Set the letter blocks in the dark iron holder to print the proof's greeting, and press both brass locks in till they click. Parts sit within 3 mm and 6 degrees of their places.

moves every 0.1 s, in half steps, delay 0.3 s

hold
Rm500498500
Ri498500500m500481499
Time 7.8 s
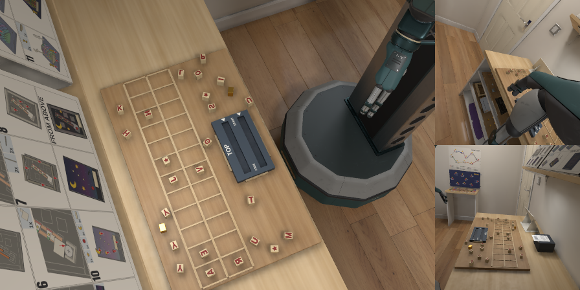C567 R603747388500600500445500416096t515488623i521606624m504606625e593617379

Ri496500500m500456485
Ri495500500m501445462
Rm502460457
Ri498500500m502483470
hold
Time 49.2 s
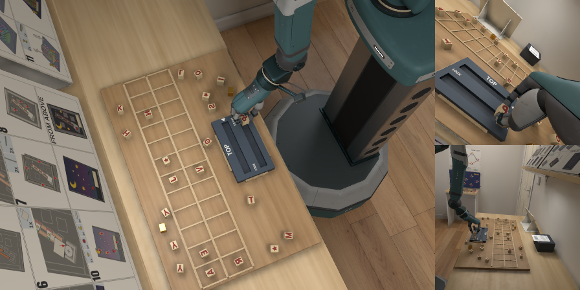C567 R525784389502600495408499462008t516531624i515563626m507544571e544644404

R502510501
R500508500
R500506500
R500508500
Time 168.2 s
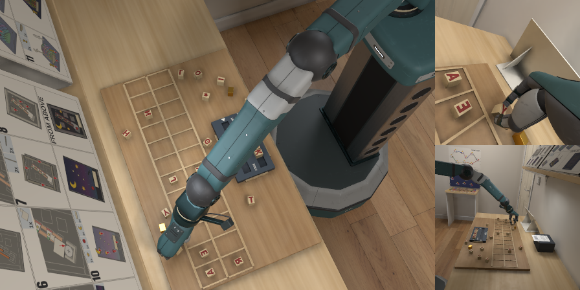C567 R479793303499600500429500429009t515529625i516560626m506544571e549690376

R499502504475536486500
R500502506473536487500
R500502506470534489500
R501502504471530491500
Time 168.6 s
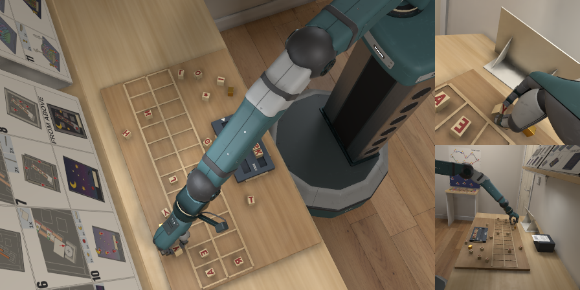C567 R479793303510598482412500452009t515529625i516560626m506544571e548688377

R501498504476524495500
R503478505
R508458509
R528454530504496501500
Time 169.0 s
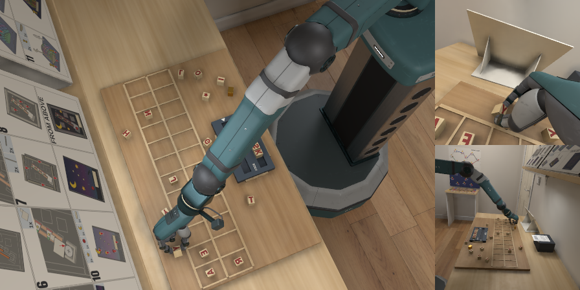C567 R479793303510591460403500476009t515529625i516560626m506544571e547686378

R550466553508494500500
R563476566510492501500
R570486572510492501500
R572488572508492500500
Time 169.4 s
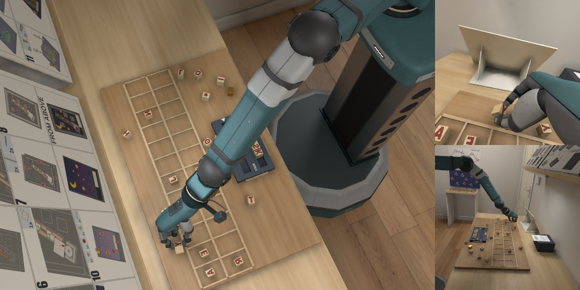C567 R482786306509589455402500480009t515529625i516560626m506544571e548676379

R572488572508492500500
R572488572510492501500
R572492572510492501500
R572498572508492500500
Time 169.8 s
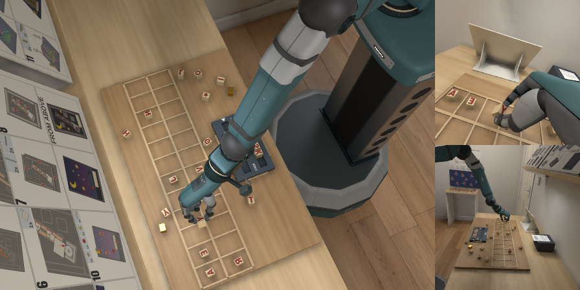C567 R496782321510592461403500475009t515529625i516560626m506544571e550659382

R572504572508492502500
R572510571508492502500
R572514571508492500500
R570514572508494500500
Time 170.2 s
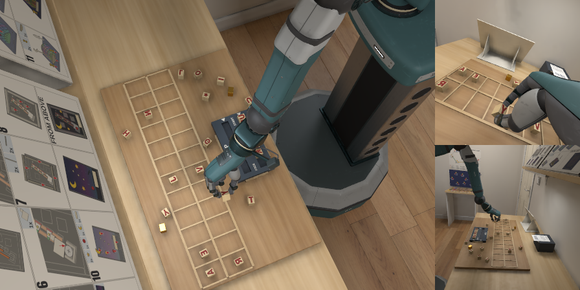C567 R511780337510594467405500470009t515529625i516560626m506544571e553649386

R567512569508494502500
R556512555506494502500
R540512540504496499500
R521508521
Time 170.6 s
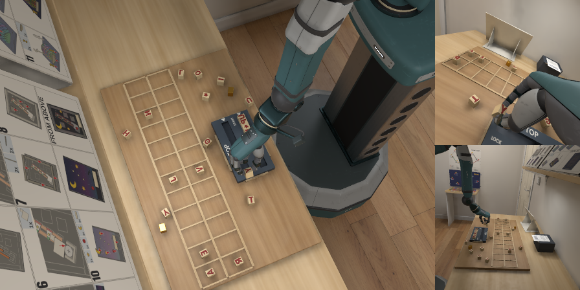C567 R526783353510596473406500465009t515529625i516560626m506544571e554646387

hold
hold
hold
R499508502497502501500
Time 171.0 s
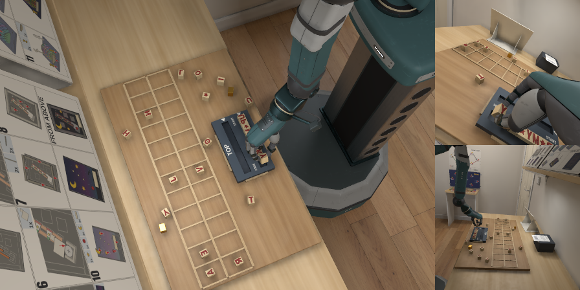C567 R535785362510597476407500463009t515529625i516560626m506544571e553647387

R497516503
R497516501497502501500
R500514500
R500510500
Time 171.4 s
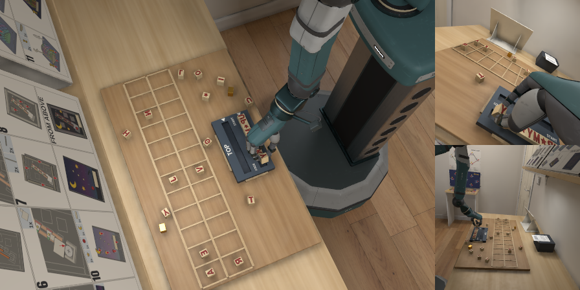C567 R535786363509596475407499463009t515529625i516560626m506544571e553648387

R499508502
R499508502
R500508500
R500506500
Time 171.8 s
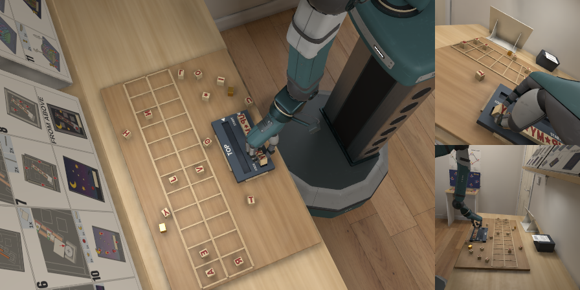C567 R535789363509596474407499464009t515529625i516560626m506544571e551651386

R499506502
R498504508
R497502510502500501500
R498502508
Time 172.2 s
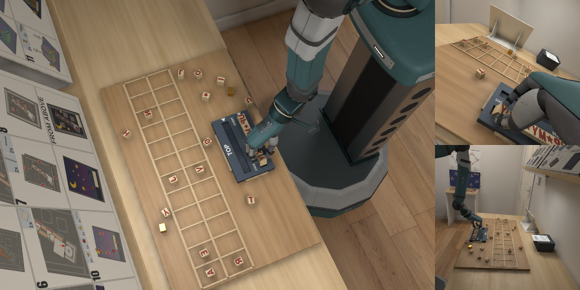C567 R535790363509596474407499464009t515529625i516560626m506544571e551653386

R499502504t500503499i500498499m500500499
Rt499501500i500499500
Rt499499500i500501500m500500501
Rt499496500i500503500m500500501
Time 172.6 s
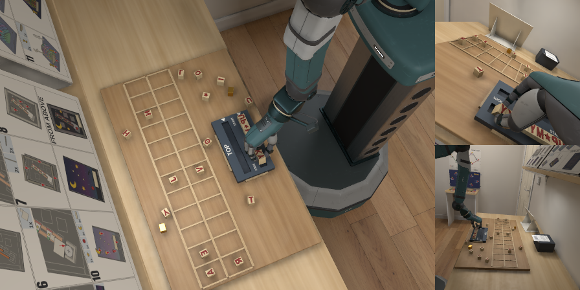C567 R534791364508597475407499464009t516529625i516560626m506544571e550653386

Rt500494500i500505500
Rt499492500i500508500m500500501
Rt499493500i500506500m500500502
Rt498494500
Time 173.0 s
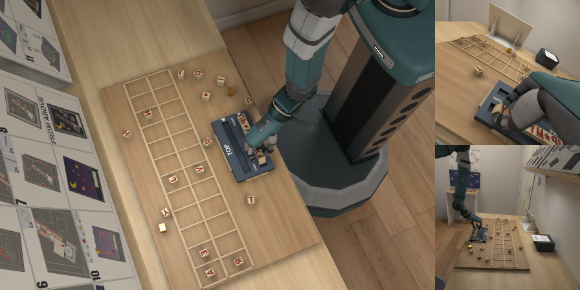C567 R534791364508597475407499464011t516528625i516563626m506544572e550653386

hold
Ri499500500m500500501
Rt499498500
Rt499499500
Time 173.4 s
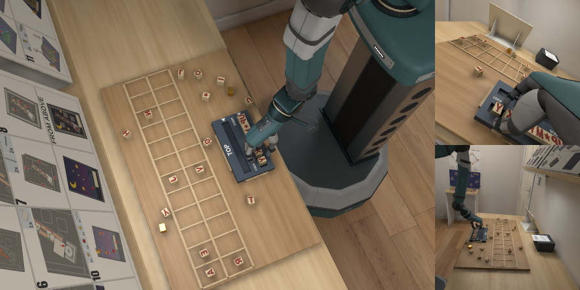C567 R534791364508597475407499464020t516521624i516569626m507544574e550653386

hold
R497498501
R492482498502498501500t498500500
R482466490t499500500
R456468474503496503500t500503500
R429482457507492504500t501503500
R415488451510490503500t501503500
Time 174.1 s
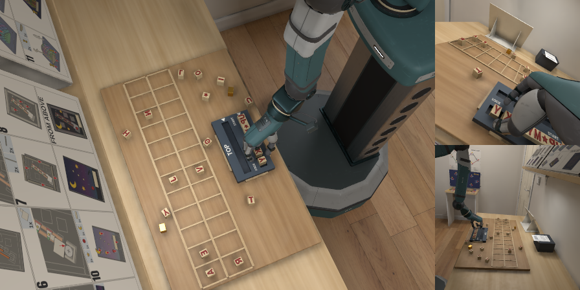C567 R533788364508597476407499463021t514521624i515569626m507544574e550652387

R411486449510490503500
R411486449509490505500
R411488449509490505500
R411494449509490505500
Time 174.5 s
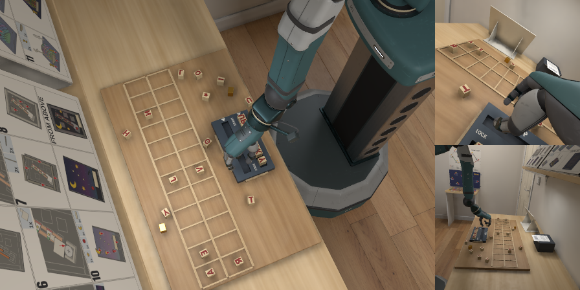C567 R518784355507598482409499458018t515524624i515569626m507544574e551647389

R411500449509490505500
R411508449507490504500
R413512450506490506500
R415512451506490506500
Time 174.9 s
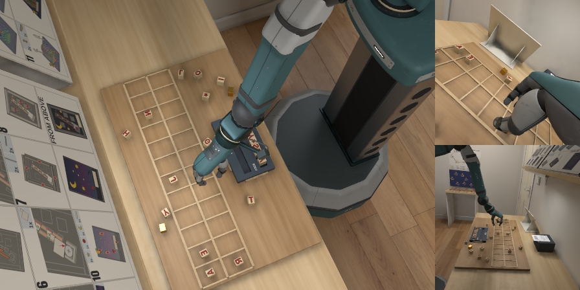C567 R499783344505599490413500451018t515524624i515569626m507544574e549650389

R418512454506490506500
R436512463505492504500
R457514476503494503500
R478508489
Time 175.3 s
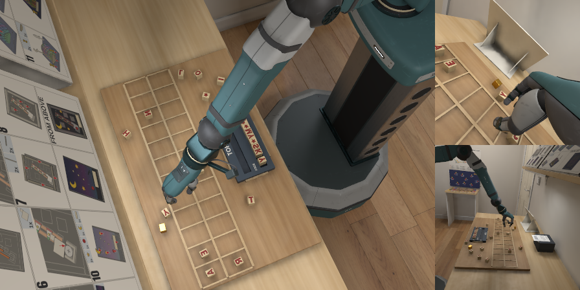C567 R480785333503600496417500445018t515524624i515569626m507544574e545661387

R492502498
hold
hold
R502506486501496503500
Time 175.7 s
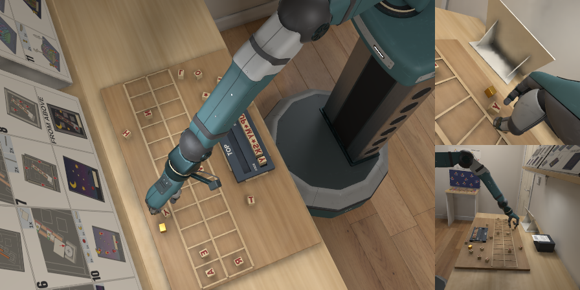C567 R472787329501600499419500442018t515524624i515569626m507544574e543672386

R502510473501492503500
R502516480502494501500
R500518494
R500520500
R500516500t500504500i500493499
